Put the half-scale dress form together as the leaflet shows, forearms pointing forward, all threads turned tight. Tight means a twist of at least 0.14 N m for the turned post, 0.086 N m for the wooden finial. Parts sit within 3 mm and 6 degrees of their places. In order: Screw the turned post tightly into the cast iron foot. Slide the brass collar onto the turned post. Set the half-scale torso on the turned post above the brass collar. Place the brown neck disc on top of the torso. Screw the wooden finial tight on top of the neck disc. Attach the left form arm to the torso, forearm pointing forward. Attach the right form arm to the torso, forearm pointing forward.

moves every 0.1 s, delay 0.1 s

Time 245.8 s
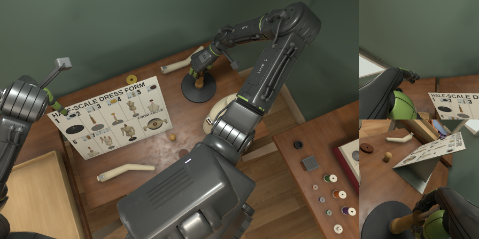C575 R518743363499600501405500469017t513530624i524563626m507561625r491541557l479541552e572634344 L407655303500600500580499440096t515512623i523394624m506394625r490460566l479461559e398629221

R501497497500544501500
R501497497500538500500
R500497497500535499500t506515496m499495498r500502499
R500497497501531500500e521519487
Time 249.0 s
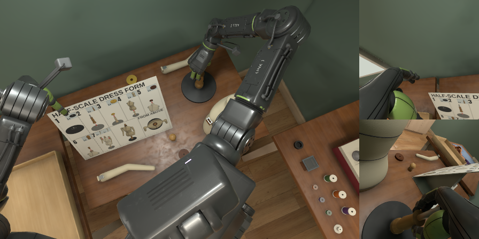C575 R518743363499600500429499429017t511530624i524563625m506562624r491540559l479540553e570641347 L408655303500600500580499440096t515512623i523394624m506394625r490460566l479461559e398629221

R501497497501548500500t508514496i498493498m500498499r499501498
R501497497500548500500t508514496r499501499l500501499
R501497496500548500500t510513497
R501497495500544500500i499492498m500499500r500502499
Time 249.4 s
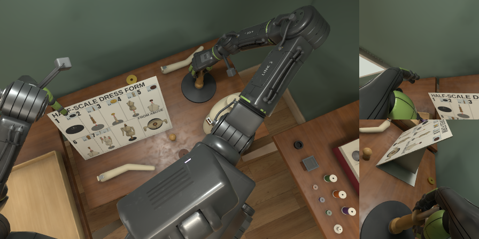C575 R518743364499600501400499494016t510531623i524563625m506560623r490541557l478541551e576634341 L407655303501600499580499440096t515512623i523394624m506394625r490460566l479461559e398629221

R501497495500534500500t511512497m500498500
R499497495501522500500
R499497496501510500500
Rt512512497i498491497m500496498
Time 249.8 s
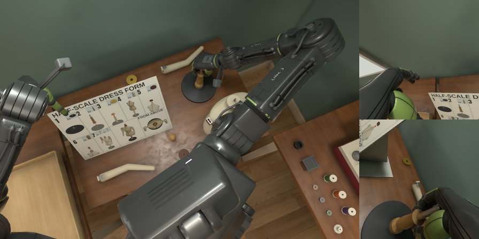C575 R518743364500600501411499545016t511532623i525564625m506561624r490543556l478542551e585637334 L408655303500600500580499440096t515512623i523394624m506394625r490460566l479461559e398629221

hold
hold
R499497496500490499500t506507499i499495499m500498500
R498497496500478499500t500501500i500499500m500500501
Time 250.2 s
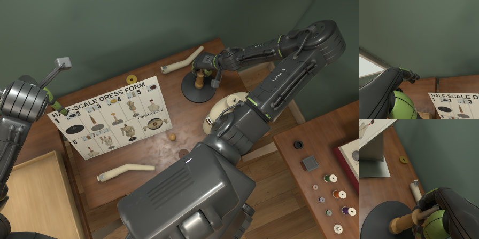C575 R518743364500600501412499547015t511532624i524564625m506560624r490543556l478542551e586637334 L407655304500600499580499440096t515512623i523394624m506394625r490460566l479461559e398630221

R498497496500466500500t499498500i500502500m500502500
R498498496500457500500t499497500i500504500m500505500
R500498498500454500500t501496500i500506500m500506500r500499502l500499501
R501498499500455500500t505502500i499495500m501502501r500497510l501497509e483509516
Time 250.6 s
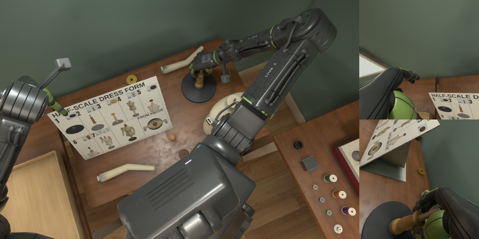C575 R518743363500600501400500503022t510528624i524566625m506563624r490543556l478542551e576632340 L407655303500600500580499440096t515512623i523394624m506394625r490460566l479461559e398630221

R501499499500463500500t505510498i499495499m500497499r500498509l501498508
R501499499500474500500t504516496i499492498m500493498r500500503l501500503
R500499499500486500500t502520494i499493497m500492497r500500497l501500497
R499498498500497500500t501517495r500500497l501500497
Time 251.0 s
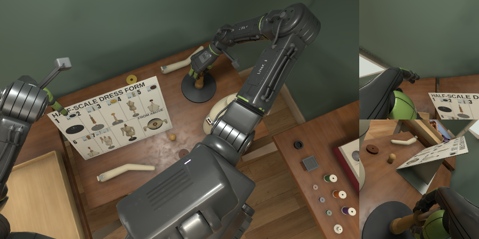C575 R518743363499600500413499450019t515530624i524564625m506564624r490541564l479540558e571636345 L407655303500600500580499440096t515512623i523394624m506394625r490460566l479461559e398629221

R499498498500509500500t500514496i499494498m500495498r500500497l500500498
R499498498500520500500t499512497i499495499m500496499r500500497l500500498
R500498498501532500500t500514496i499495499m500495499l500500498
R500498499501542500500t502516495i499494498m500494498r500501497l500501498
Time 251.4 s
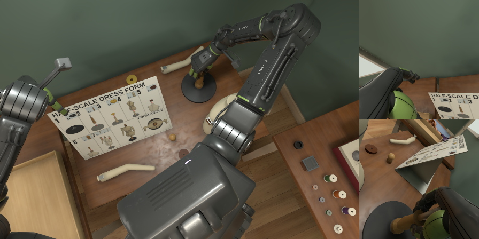C575 R518743363499600500409499459018t514530624i524563624m506564624r490540560l479540555e571635344 L407655303500600500580499440096t515512623i523394624m506394625r490460566l479461559e398629221

R499498499500546501500t504517495m499493497l500501498
R500497499500545501500t506516495l500501498
R500497497500537500500t508516495i498493498r500501499
R500498496500528500500t509515496m500497499l500501499
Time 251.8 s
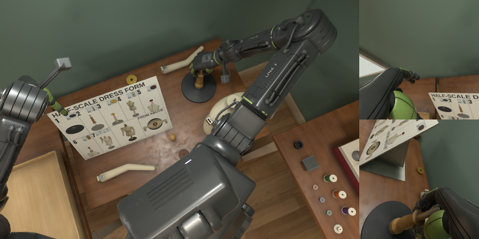C575 R518743364500600501402499522015t510532623i524564625m506561624r490541557l479541552e580633338 L407655303500600500580499440096t515512623i523394624m506394625r490460566l479461559e398629221

R499497496500516500500
R498497495500506500500t511513497i498491498r499501499
hold
Rt512514496i499490497
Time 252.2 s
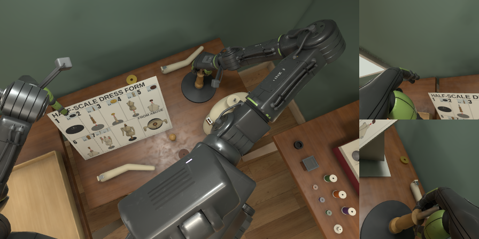C575 R518743364500600501411500546014t509534623i523564625m506560623r490542556l478542551e585637334 L408655303500600500580499440096t515512623i523394624m506394625r490460566l479461559e398630221

Rt510511497i499492498
Rt504504499i499497499m500499500
R499496495t500499500i499501500m500501500
Rt500497500i500503500m500503500
R499496496t501501500i500501500m500500499
R499491497t501499500i500502500m500501500
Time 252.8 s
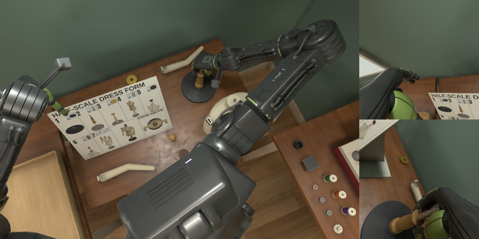C575 R518743363500600501411500546019t508530623i523566625m506562624r490543556l478542551e586637334 L407655303500600500580499440096t515512623i523394624m506394625r490460566l479461559e398630221

R500483498t502492500i500508500m500508500r500499502l500499501
R500473498t505488500i500510500m500513500r500499504l501498503
R500466498t507489500m501512500l501498506
R499463499500501501500t505495500i500502500m501505501r500499506l500500504
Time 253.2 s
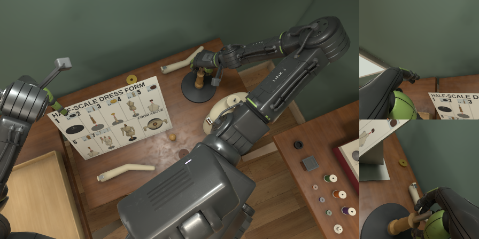C575 R518736363500600501411500546035t510522624i523573625m506571624r490542558l478540552e584630332 L407655303500600500580499440096t515512623i523394624m506394625r490460566l479461559e398629221

R499461501500501504500t502496500i500503500m500503501l500500502
R498461506500500511500t500488500i500512500m500511500r500499505l500500502
R495462512499500518500r500500502
R491468517498499527500r500500502
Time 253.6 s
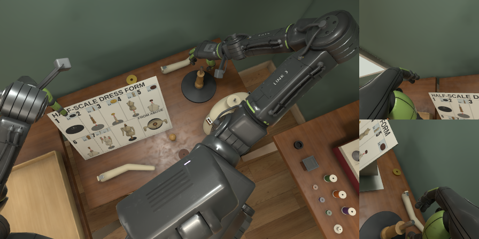C575 R517720364492600501412493547052t514513624i523580626m506580625r490540564l478540557e582617324 L407655303501600500580499440096t515512623i523394624m506394625r490460566l479461559e398629221

R484477519497497533500t501497500m500503500l501500501
R473491517496494534500l501500501
R462502512495490532500
R451512504495486525500l500500501
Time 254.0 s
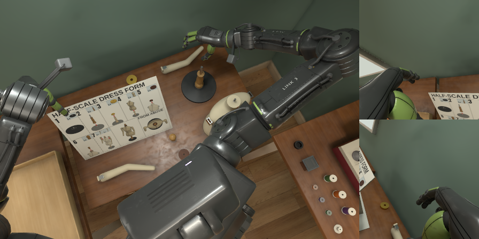C575 R508709372450586494421457545069t515505624i523588625m506589625r490540566l479540559e592632324 L408655303500600500580500440096t515512623i523394624m506394625r490460566l479461559e399629221

R444518496495483518500
R440521489496481508500
R441522486498480500500
R445524485501480493500
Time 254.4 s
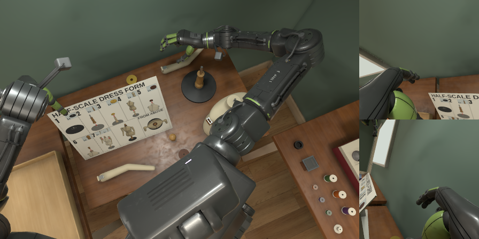C575 R484716371432568472426439530069t515505624i523588625m506589625r490540566l478539559e583656342 L407655303500600500580499440096t515512623i523394624m506394625r490460566l479461559e398630221

R448526486504481487500
R451530490509484481500e452530522
R452534495513486478500e443519522
R454536501517489476500e439509519
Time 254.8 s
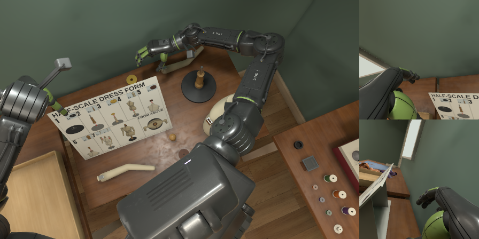C575 R461729364456580460412453503069t515505624i523588625m506589625r490540566l478539559e564675352 L407655303500600500580500440096t515512623i523394624m506394625r490460566l479461559e398629221

R457541505521492476500
R462542508522496481500
R468544508520498486500
R477540506515499490500
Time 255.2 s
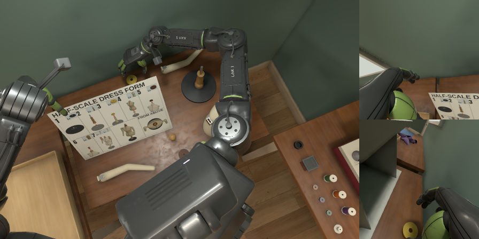C575 R443747367490598482402487482069t515505624i523588625m506589625r490540566l478539559e537678358 L407655303500600500580499440096t515512623i523394624m506394625r490460566l479461559e398629221

R485533504511499494500
R492521502507500498500
R498508499
hold
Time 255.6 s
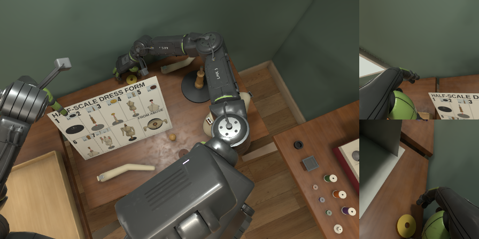C575 R435762370500600498402500480069t515505624i523588625m506589625r490540566l478539559e523681357 L407655303500600500580499440096t515512623i523394624m506394625r490460566l479461559e399629221

R502499498500500500500
hold
R501504499
R501511500
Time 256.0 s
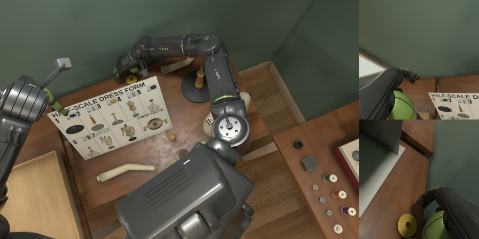C575 R436762370500600499402499480069t515505624i523588625m506589625r490540566l478539559e524681357 L408655303500600500580499440096t515512623i523394624m506394625r490460566l479461559e399629221

R502517500
R502520500501499500500t500504500i500498500m500498500
R501518500t500507500i500495500m500495500
R501513499
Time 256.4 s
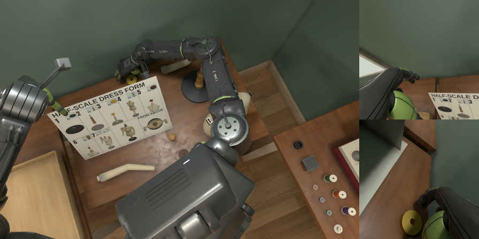C575 R436769371500600499402500479068t515505624i523588625m506588625r490540566l478539559e522686355 L407655303500600500580499440096t515512623i523394624m506394625r490460566l479461559e399629221

R500506498t500506500i500495500m500495500
Rt500505500i500495500m500495500
Rt500504500i500495500m500495500
R501499499t500504500i500495500m500495500
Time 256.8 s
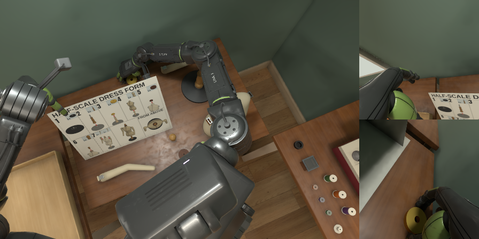C575 R436773371500600499402500479053t515513624i523581625m506582625r490540566l478539559e521689354 L407655303500600500580499440096t515512623i523394624m506394625r490460566l479461559e399629221

Rt500504500i500495500m500495500
Ri500495500m500495500
Rt500499500i500495500m500501500
Rt500503500i500499500m500499500r500500499
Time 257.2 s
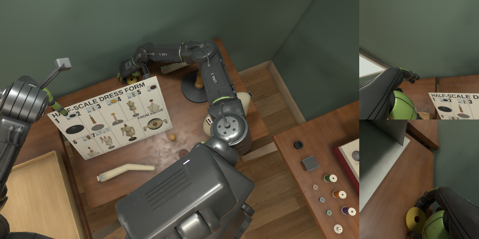C575 R436773371500600499402499479046t515516624i523576625m506577625r490540566l478539559e521689354 L407655303500600500580499440096t515512623i523394624m506394625r490460566l479461559e399629221

Rt500509499i500498499m500497499r500500497l501500498
Rt500513498i500496499m500494498
Rm500495499r500500497l501500497
R501495498i499494499m500494499r500500497
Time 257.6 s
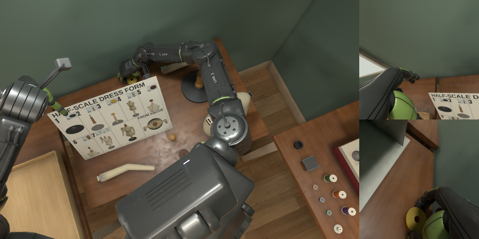C575 R436774371500600499402499479044t515517624i524576625m506577625r490540564l479540558e521689354 L407655303500600500580499440096t515512623i523394624m506394625r490460566l479461559e399629221

R503490498t501511499r500500497l501500498
R510481500500498500500r500500497l500500498
R520474502500496500500
R533469502500495500500r500501497l500500498
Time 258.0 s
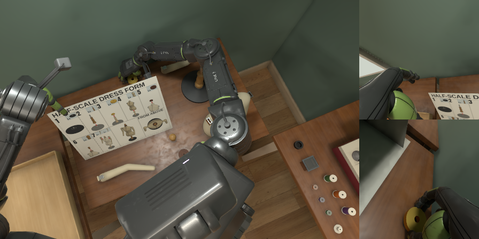C575 R438770371500600499402500478044t515518624i523576625m506577625r490540561l479540555e524686355 L407655303501600500580499440096t515512623i523394624m506394625r490460566l479461559e399629221

R544466502500493500500
R550463501500491500500r500501498l500501498
R552462500500491500500
R552460498500491499500r500501498l500501498
